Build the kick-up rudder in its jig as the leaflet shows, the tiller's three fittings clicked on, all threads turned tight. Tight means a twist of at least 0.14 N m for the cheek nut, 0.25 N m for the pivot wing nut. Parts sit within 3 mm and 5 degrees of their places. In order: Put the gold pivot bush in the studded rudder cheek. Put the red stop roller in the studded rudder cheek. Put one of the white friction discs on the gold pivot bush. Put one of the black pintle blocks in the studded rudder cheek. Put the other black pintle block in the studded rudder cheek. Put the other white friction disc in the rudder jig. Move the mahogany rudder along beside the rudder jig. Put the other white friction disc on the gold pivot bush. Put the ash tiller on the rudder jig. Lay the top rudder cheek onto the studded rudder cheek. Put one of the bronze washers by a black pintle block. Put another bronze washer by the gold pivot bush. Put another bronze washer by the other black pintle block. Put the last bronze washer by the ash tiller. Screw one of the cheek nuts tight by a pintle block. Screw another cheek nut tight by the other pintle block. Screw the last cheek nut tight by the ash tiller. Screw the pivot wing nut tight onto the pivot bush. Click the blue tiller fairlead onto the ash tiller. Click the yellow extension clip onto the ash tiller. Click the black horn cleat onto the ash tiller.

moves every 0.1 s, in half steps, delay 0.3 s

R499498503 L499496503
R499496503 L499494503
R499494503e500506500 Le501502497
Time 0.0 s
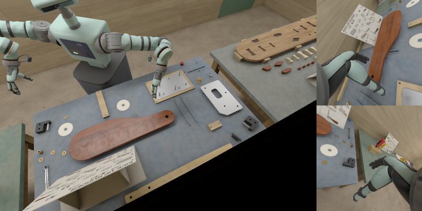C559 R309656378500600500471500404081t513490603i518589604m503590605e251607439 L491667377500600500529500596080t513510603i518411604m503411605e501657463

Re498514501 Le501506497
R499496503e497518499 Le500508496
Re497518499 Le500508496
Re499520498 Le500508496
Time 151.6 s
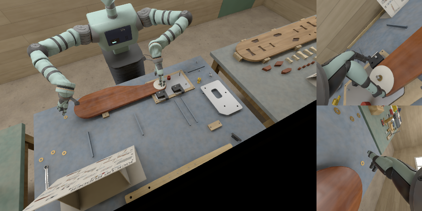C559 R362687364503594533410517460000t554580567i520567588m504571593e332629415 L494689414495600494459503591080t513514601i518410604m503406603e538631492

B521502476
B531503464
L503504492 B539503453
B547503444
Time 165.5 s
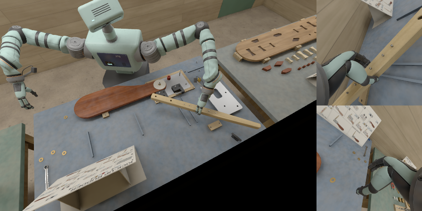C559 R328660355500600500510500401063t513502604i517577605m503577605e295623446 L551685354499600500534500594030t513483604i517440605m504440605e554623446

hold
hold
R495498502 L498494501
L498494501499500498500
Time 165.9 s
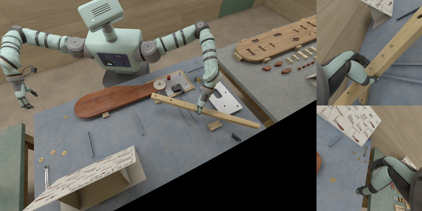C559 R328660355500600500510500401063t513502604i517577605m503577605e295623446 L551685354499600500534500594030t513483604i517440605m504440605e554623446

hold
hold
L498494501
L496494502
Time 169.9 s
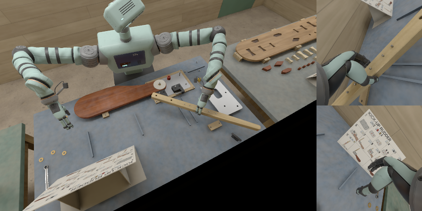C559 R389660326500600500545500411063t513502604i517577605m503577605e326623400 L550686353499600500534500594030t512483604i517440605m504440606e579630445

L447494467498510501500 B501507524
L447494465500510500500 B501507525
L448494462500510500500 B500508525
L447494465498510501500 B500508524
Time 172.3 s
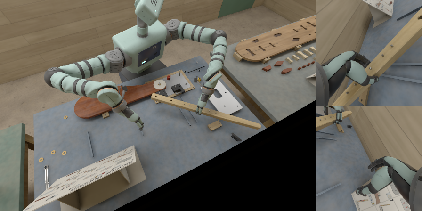C559 R470660323500600500579500439063t513502604i517577605m503577605e381624362 L551685354499600500534500594030t513483604i517440605m504440606e581636446

L460494474498508501500 B501506519
L462494475499506498500e469502466 B501506518
L462496475499506498500e469502466 B500505518
L461494478498508501500e471502469 B500505518
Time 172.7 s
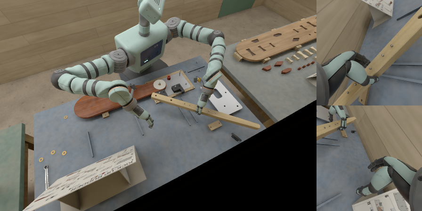C559 R480660326500600500583500444063t513502604i517577605m503577605e390624359 L551685354500600500534500594030t513483604i517440605m504440606e579638446

L462492480498506501500e473508470 B500505517
L467492480498506501500e472506473 B500505516
L469496481500506500500e472508471 B500505515
L469494481499506498500 B501504514
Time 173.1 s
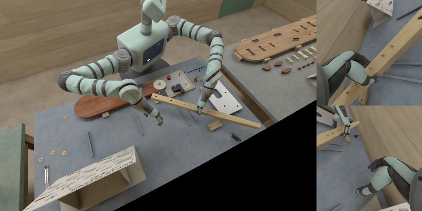C559 R490660328500600500586500449063t513502604i517577605m503577605e398623357 L551685354500600500534500594030t513483604i517440605m504440606e576638447

L470496483497506499500 B501504514
L472494482498504501500 B500504513
L474494486500504500500 B500504512
L474492487499504498500 B500503512
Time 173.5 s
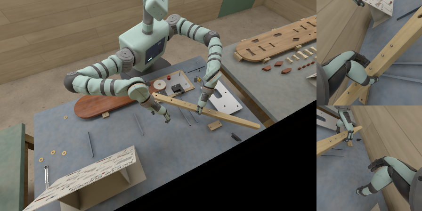C559 R498660331500600500588500453063t513502604i517577605m503577605e405623355 L551685354500600500534500594030t513483604i517440605m504440606e573639448

L477494488498504501500 B500503511
L478496490500504500500 B500503510
L481496491500504500500 B500503509
L482494490 B500502508
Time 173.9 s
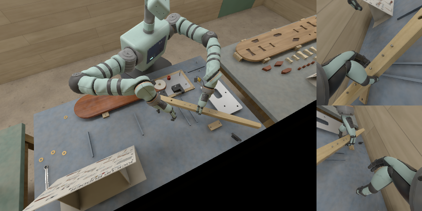C559 R504660333500600500590500456063t513502604i517577605m503577605e410623354 L551685354499600500534501594030t513483604i517440605m504440606e570640449

L483494492497502499500 B500502507
L486492493499502498500 B500502506
L488494497500502500500 B500502505
L490494498 B500501505
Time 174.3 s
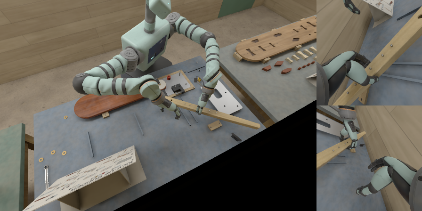C559 R509660335500600500591500458063t513502604i517577605m503577605e414623354 L551686354500600500533500594030t513483604i517440605m504440606e568641449

L491494500499502498500 B501501504
L493494499 B501501503
hold
L497494503
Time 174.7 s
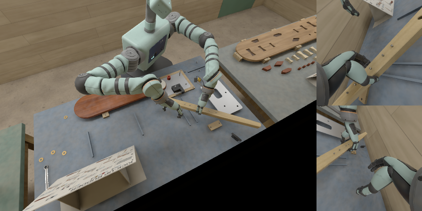C559 R511660336500600500591500460063t513502604i517577605m503577605e416623353 L551685354500600500533500594030t513483604i517440605m504440606e566641449

hold
hold
hold
hold
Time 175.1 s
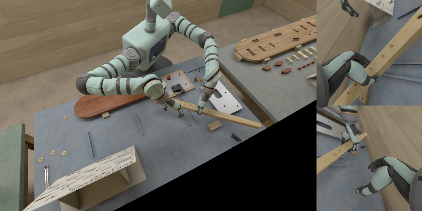C559 R512660336500600500592500460063t513502604i517577605m503577605e417623353 L551685354500600500533500594030t513483604i517440605m504440606e566641449

R508496532500494500500 L505494520500514500500
R517494561500486500500 L512494536500526500500
R525494583500480500500 L515492542498530501500
R530496599500478500500 L515494542500532500500
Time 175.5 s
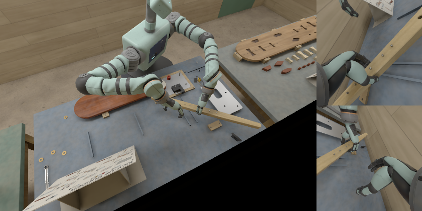C559 R512660339500600501592500461063t513502604i517577605m503577605e417623353 L552685355501600500537500593030t514483604i517440605m503440605e567642450

R531496602500478500500 L515494542500532500500
R529496603500476500500 L514494540500532500500
R530496605500474500500 L514494540501532502500
R532498604502476499500 L512494541501532502500
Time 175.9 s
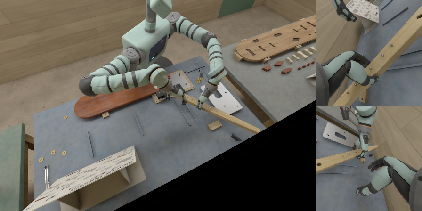C559 R518660358500600500597500476063t513502604i517577605m503577605e423624350 L555685364501600499558500581030t513483604i517440605m504440606e573645455

R532496604502476499500e578492482 L515496542500532500500
R530496605502476499500e586494485 L514498540500532500500
R530496605500476500500e594492490 L512502541502532499500
R529498603500476500500e599492496 L512506536502530499500
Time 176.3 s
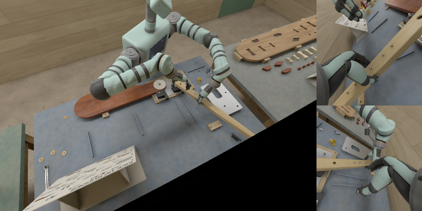C559 R526660384500600500600500497063t513502604i517577605m503577605e438623345 L559685373500600499578501563030t514483604i517440605m504440605e577648458

R530498605502476499500 L509514529500528500500
R530500605502476499500 L505518520501524502500
R531510602502476499500 L501510511500514500500
R529520597502476499500
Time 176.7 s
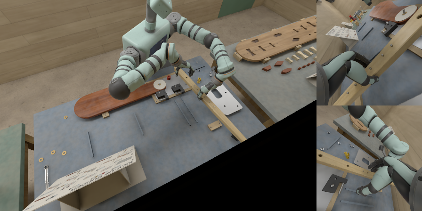C559 R533660406500600500599500516063t513502604i517577605m503577605e460621345 L561689379500600499590500544030t513483604i517440605m504440605e578651460

R526538585500476500500
R520552568500478500500 L498494505502500499500
R510550542502484499500
R504542518501490497500 L498494501
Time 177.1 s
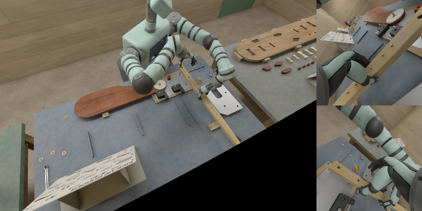C559 R538666424499600499595501531063t513502604i517577605m503577605e483621351 L561690380500600499592500540030t513483604i517440605m504440606e577652459

R500524504501494497500
hold
R499500503
L498494505498500501500
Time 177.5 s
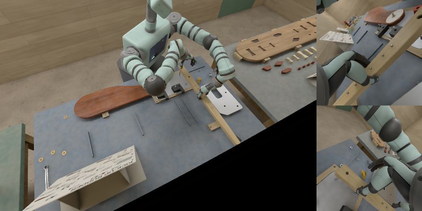C559 R540675430500600500592500540063t513502604i517577605m503577605e490628352 L562690380500600500592500540030t513483604i517440605m504440606e577652459

R499498503
hold
hold
hold
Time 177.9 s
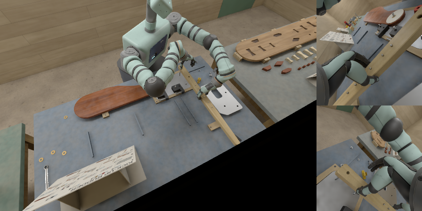C559 R540675430500600500592500540063t513502604i517577605m503577605e490629352 L562690380500600500592500540030t513483604i517440605m504440606e577652459

hold
R498496505 L498494505
L499494507
R500496504
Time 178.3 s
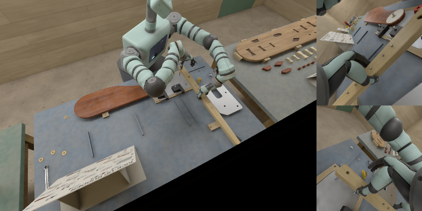C559 R540675430500600500592500540063t513502604i517577605m503577605e490629352 L561690380500600500592500540030t513483604i517440605m504440606e577652459

Lt501471490m500512495
hold
hold
R497514503
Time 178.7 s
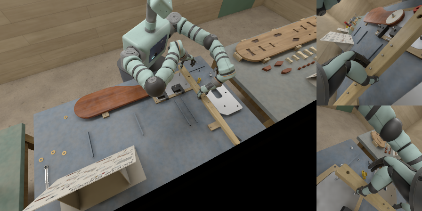C559 R540675430500600500592500540063t513502604i517577605m503577605e490629352 L562690380500600500592501540030t513483604i517440605m503440605e578652459

R496532502500498500500
R496538502
R496534502500498500500
R497528503500498500500
